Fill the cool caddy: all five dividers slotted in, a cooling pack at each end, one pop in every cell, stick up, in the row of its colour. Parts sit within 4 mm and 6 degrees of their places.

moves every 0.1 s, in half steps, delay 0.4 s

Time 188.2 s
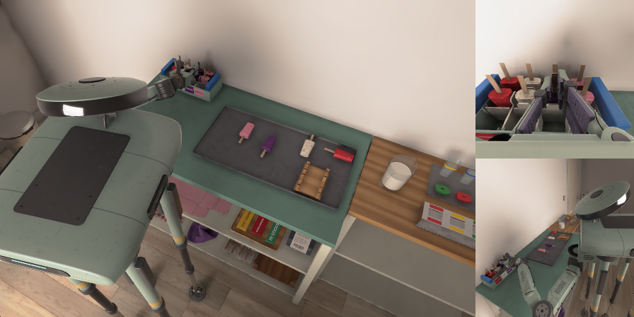C552 R451751574541527587591500458009e349748475

hold
hold
R500500500500500500512
hold
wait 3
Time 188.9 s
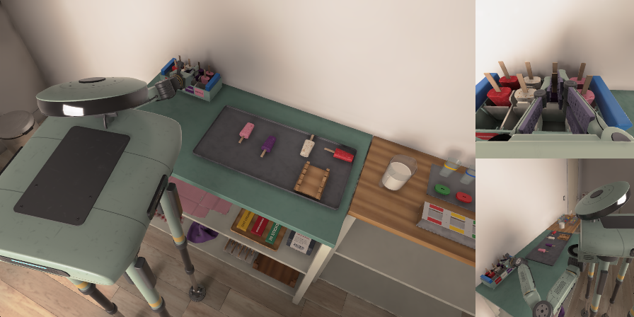C552 R451752574541527587591500458009e349749475

hold
hold
hold
R496492492
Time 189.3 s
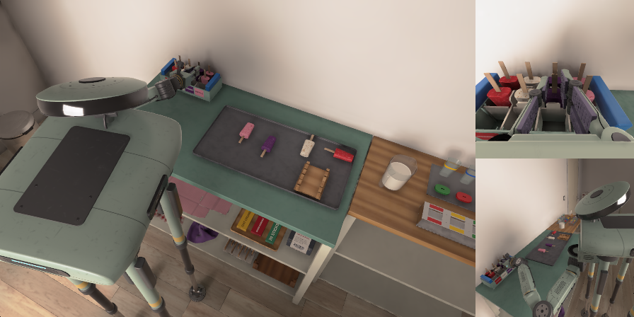C552 R451752574541527587591500458021e349749475

R492486484
R486474472
R482468464
R480476462
R484488468
R490494478
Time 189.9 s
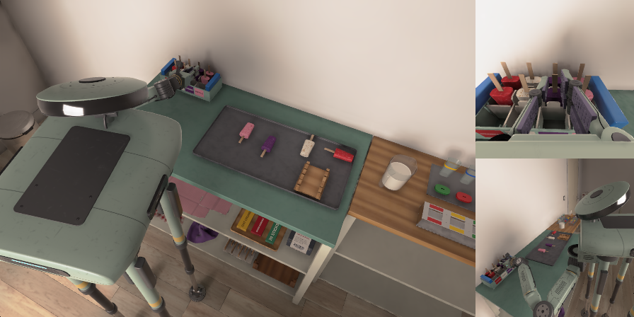C552 R450751572541527587591500458021e348748474

R492498486
hold
R500500498
hold
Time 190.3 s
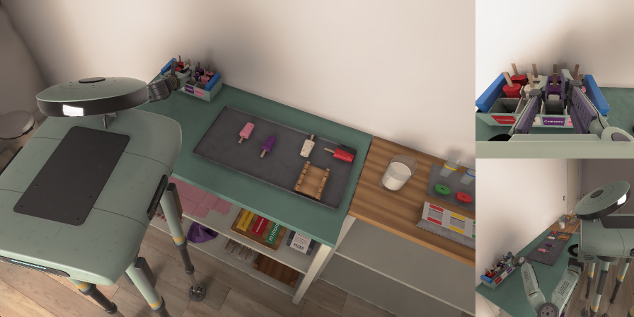C552 R447746565541527587591500458021e343744469

hold
hold
B499495500
B498486500
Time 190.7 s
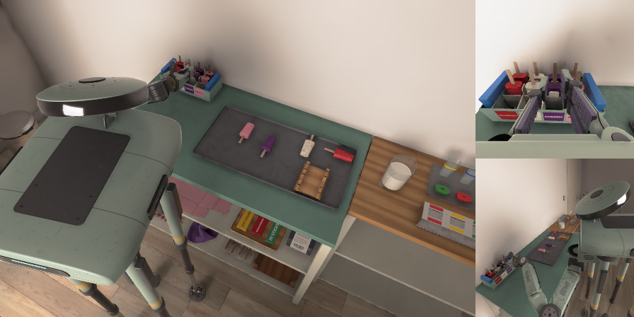C552 R446745563541527587591500458021e342744467

B497477499
B496470499
B496466499
B496465499
R500500500 B496466499
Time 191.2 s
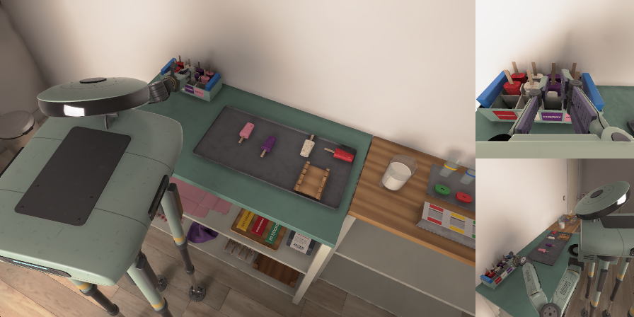C552 R448745562541527587591500458021e345744466

B496472499
B497478500
B498488500
hold
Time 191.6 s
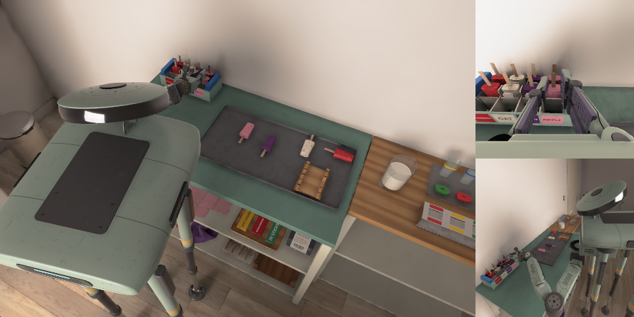C552 R462745557541527587590500457021e358744462

hold
hold
hold
hold
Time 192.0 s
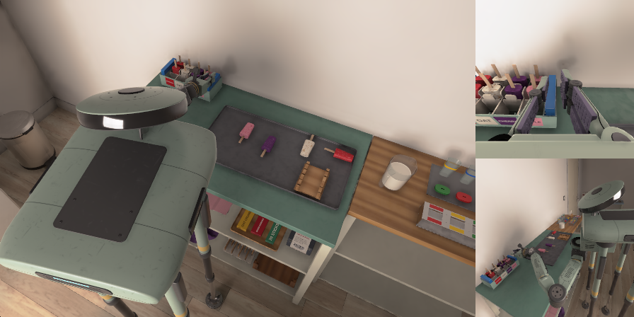C552 R472745554541527587590500457021e367744458

hold
R500486498
R502474496494496502507
R508474482482486508500
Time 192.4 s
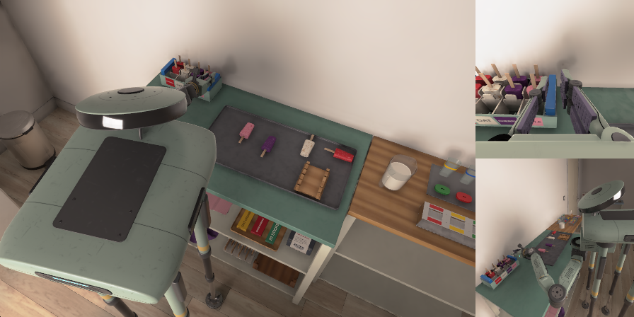C552 R471745554541527587590500457021e367744458

R516482470468476514500
R523496458456468515500
R523508452450462513500
R523514450450460509500
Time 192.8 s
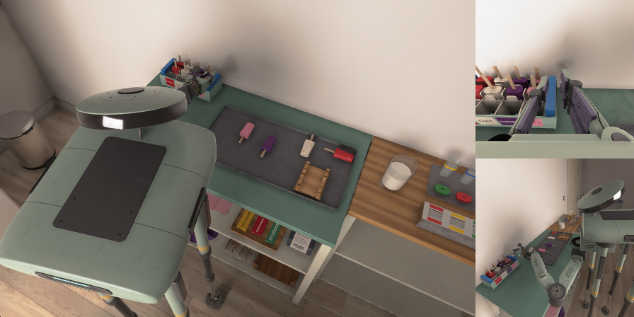C552 R471743553540529587591500458022e367741459

R525516448448458507500
R525516448450456503500
R525514448452454499500
R523512450456452495500e576472539
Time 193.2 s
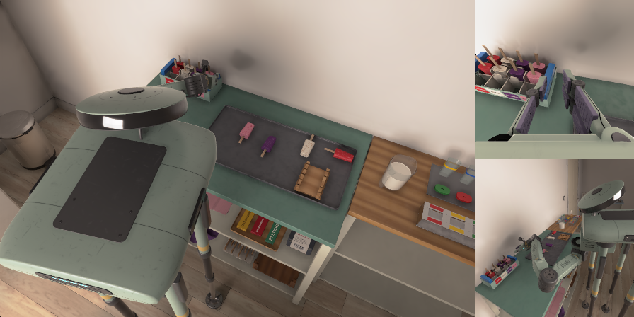C552 R475741545518556581598499478028e378719470

R525512450458448491500e568480533
R525512454464448490500
R523514454468446488500
R523514456470444484500
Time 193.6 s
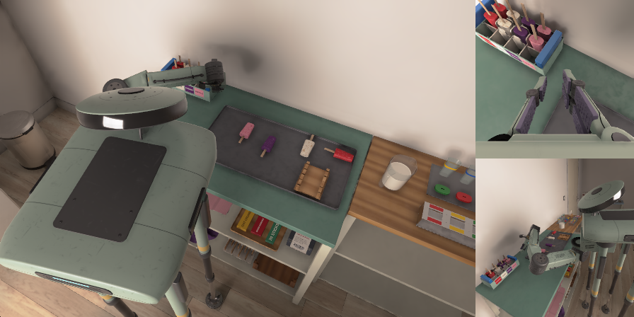C552 R480744535495581558599499510028e395708482

R525512454474442482500e520508512
R525510456478442482500e510504506
R523508458482440482500
R523510458486440480500
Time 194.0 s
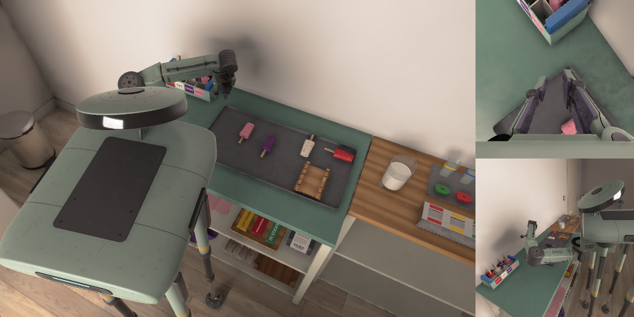C552 R485747524485594529588500547028e407706488

R525510458488438480500
R525510458490438480500e482506494
R522508460494438482500e478494488
R522508460498436484500e478494488
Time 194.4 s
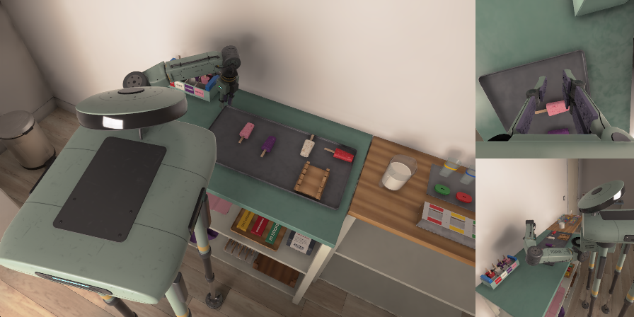C552 R491749514492599506555500583028e410709490

R522506462498436486500e482490488
R520506464500436486500e484480484
R520506464502436488500e488476484
R520508462502436490500e500492496
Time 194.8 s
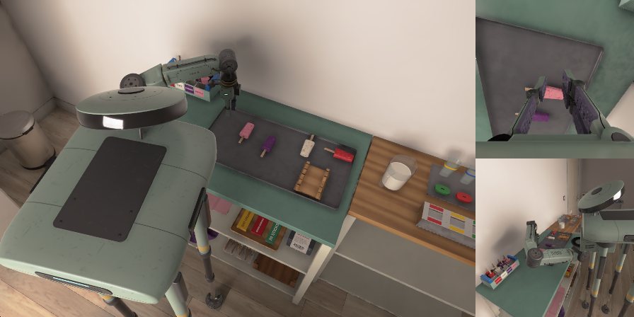C552 R495751506503600500518500598028e407709489

R520508464502436492500e508500504
R522506464502436492500e516504510
R520506464504436494500e522496510
R518510466504436496500e532502516
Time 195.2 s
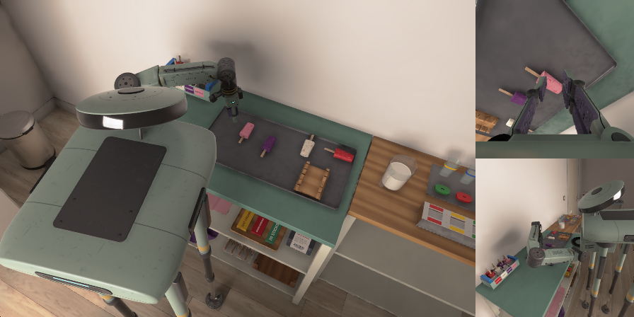C552 R500753497513599506465499594028e404705486

R518516468504440496500e536504518
R514524476504456496500e528500512
R508532484502470498500e518496506
R502530492
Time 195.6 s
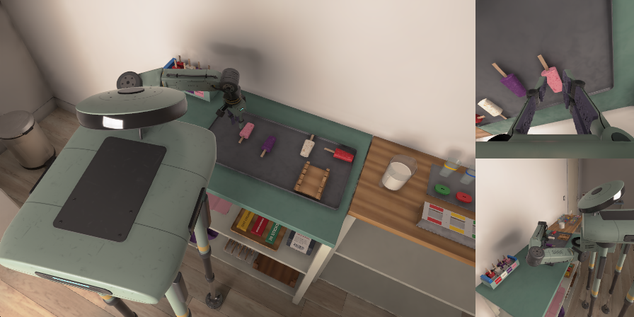C552 R505755489513598515426499568028e409705488

R500522498500496500500
R500512500
hold
hold
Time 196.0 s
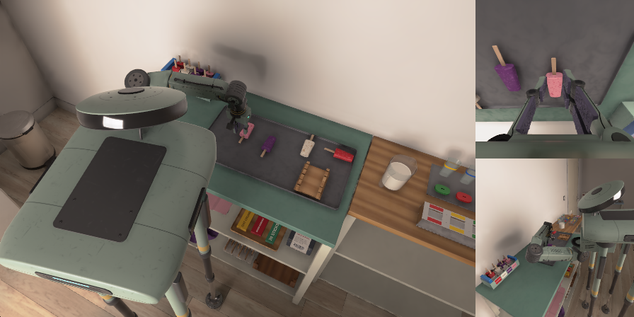C552 R507759485510597520410500544028e413705490

hold
hold
hold
R498500502
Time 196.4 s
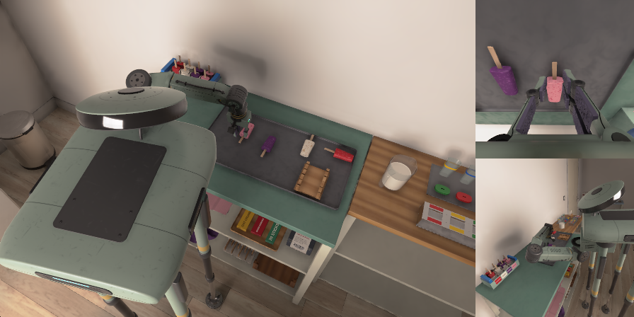C552 R508762485509597521410500543028e413706491

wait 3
R500512500500500500490
R500526500
R500540500
R500544500
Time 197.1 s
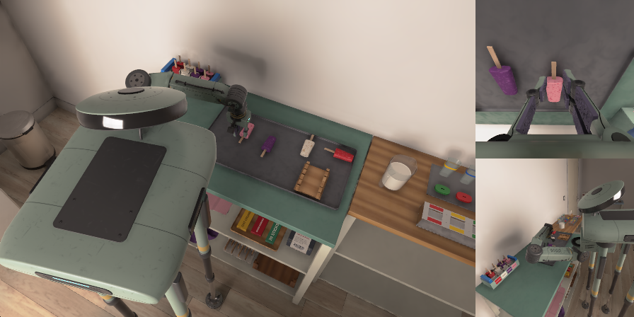C552 R507762485509597520410500543028e413706491

R500536500
R500522500
hold
R500502500
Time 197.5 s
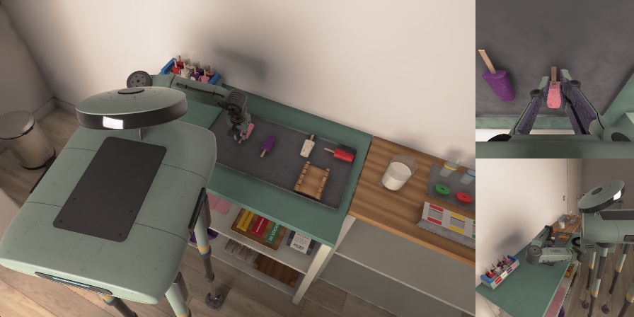C552 R507770485509597520410500543018e413709492

R500500500500498500489
Re498492498
hold
hold
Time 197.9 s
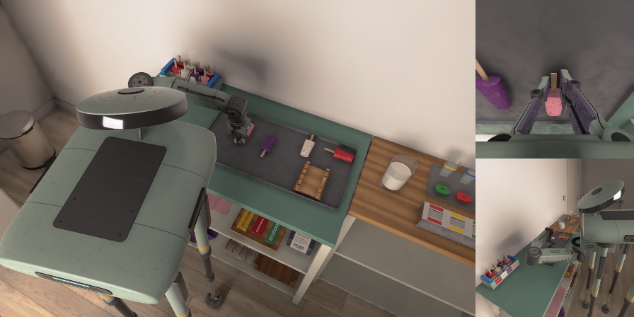C552 R507773485509597520410500543018e413711492

hold
hold
R500500500500500500497
hold
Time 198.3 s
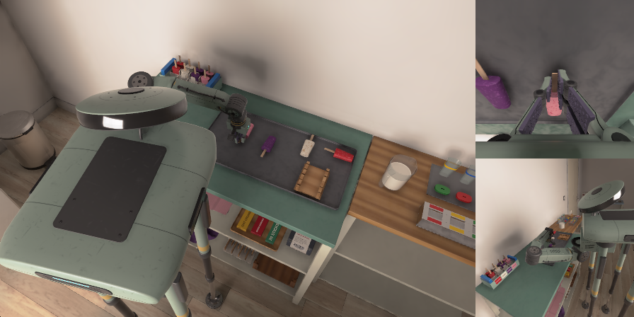C552 R507773485509597521409500542009e413710492

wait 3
R500486500500502500500
R498470502498504500500
R492452512496518502500
R484442522494532504500
R478448532492548506500
R474460538490558508500e474522496
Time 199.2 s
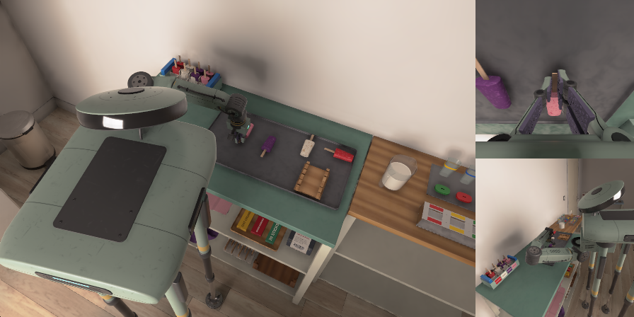C552 R507772485509597520410500543009e413710492

R471468544490562510500e480520498
R471476542494562512500
R471480542494562514500e502510504
R469480544494562516500e504480496
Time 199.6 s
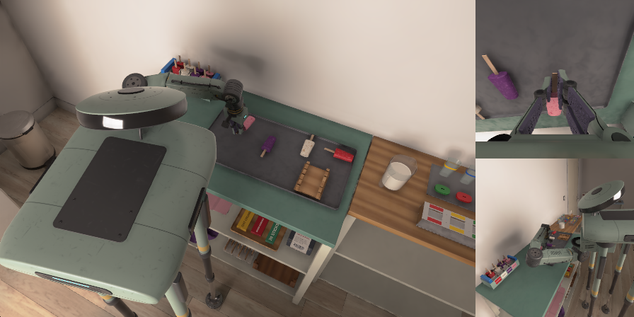C552 R504761489511598514421500561009e408711490

R469478544496562516500e510472496
R469476544498562518500e512462494
R469478544500562522500e518454492
R467476544504562524500e518462494
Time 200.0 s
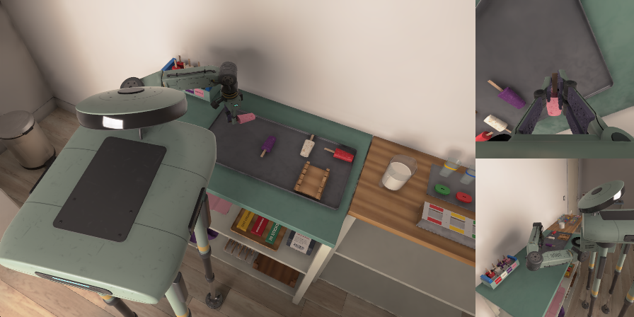C552 R498755498507600503457500590009e406715491

R469476544506560524500e518480500
R469476546508558524500e516488502
R469476546510560524500e512484498
R467476546514560524500e500480492
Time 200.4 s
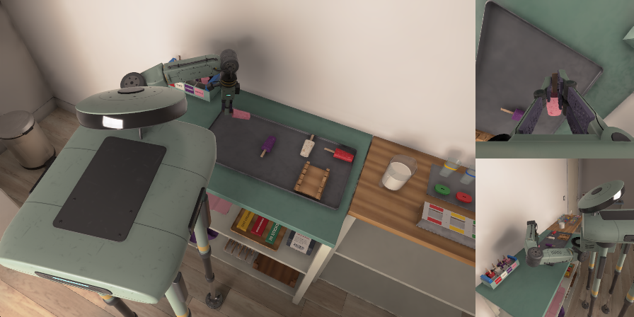C552 R490750509491600500507500600009e410706489

R467476546516558524500e490480488
R469474548520556522500e482482484
R471474546522556520500e472486480
R469472548526558520500e458488473
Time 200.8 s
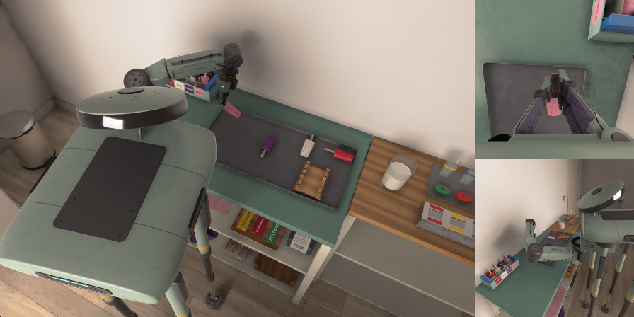C552 R484745517478597511544500590009e412703489

R469472548528556516500e448496469
R471472548530554514500e438508467
R471472550532554512500e428528467
R471472550536552508500
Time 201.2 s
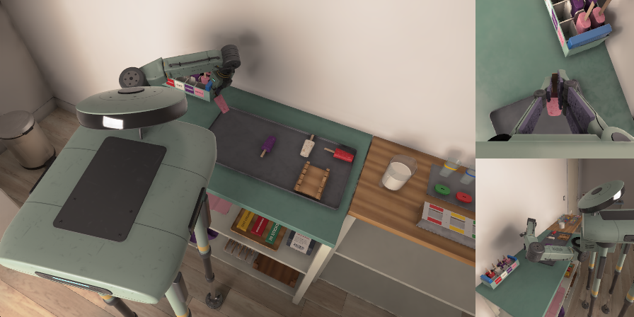C552 R478740527471589535577500564009e408700486

R469472552538552504500
R469470552538550502500
R469470552540550498500
R469474552542548495500
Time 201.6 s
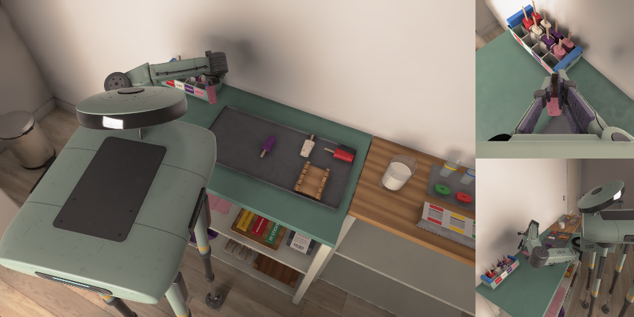C552 R471733539484573566597500523009e391704477

R469484550542548491500
R473498544536544488500
R480518532526530490500
R488532520518518494500
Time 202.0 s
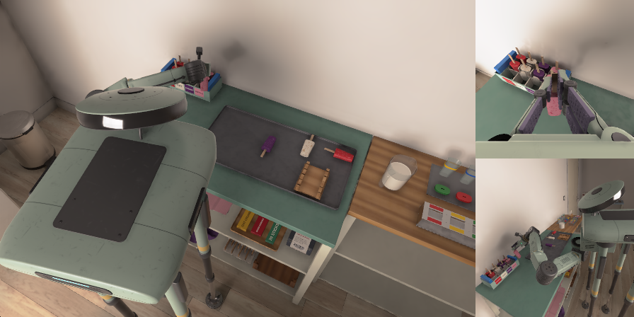C552 R464727550512551585599500486009e373720464

R496534508508510496500
R498524502
R500512500
hold
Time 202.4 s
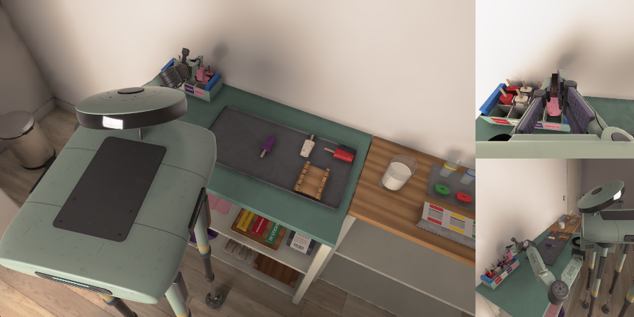C552 R459727558536530588592500462009e365737456

hold
hold
R500510500
R502522500
